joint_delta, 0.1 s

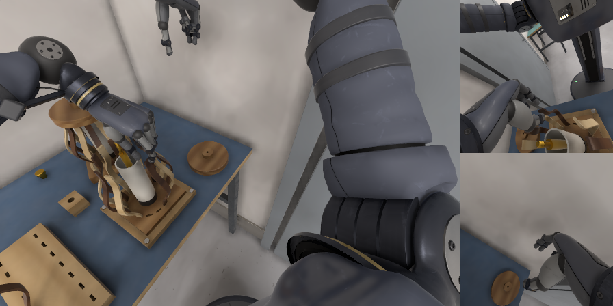R joints 129 26 -120 69 -91 102 -81, 626 -292 382, 0 0 -100, 34 -94 0, 72, tips 15 3 125, 24 90 126, 7 90 125, -10 40 66, -21 39 59. L joints 96 6 -86 66 135 -90 -81, 459 -81 242, -7 -5 -100, 80 59 -9, 11, tips 15 -28 124, 15 -65 125, 7 -44 67, -10 -42 59, -22 -40 53. Torso joints 659. Base. Camera 113 -49 569, 53 -42 -73, -62 -79 0

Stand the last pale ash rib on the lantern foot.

R500498500498501501500500t500500500i500500500m500500500r500500500l500500499 L522551510562513524556501t500500500i500498500m500500504r500501504l501501504 B500500500
